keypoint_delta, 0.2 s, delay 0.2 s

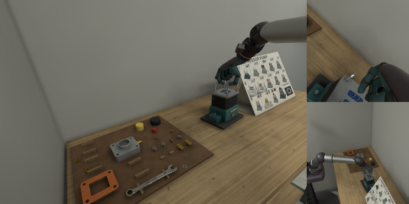R 321 234 665, 4 100 -4, -60 6 80, 9, tips 17 30 106, 17 64 108, 6 43 74, -10 41 66, -22 40 59. Base. Camera 417, -3 40 92, 100 9 0

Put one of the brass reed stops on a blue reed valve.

R476482476509499504493499501t499499500i500500500m500500499r500500500l500500500 B500500500
